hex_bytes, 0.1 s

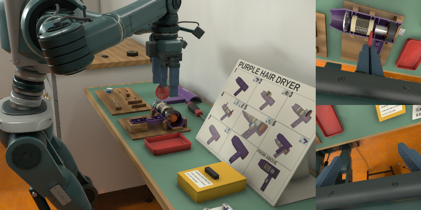R 18 286 941, 0 100 0, 34 0 -94, 110. L 20 394 1318, 0 100 0, 36 0 -93, 2. Base. Camera 543, 0 34 94, 100 0 0

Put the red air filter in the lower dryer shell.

8008008008008008000008339168448117EC7FEFFF800800800
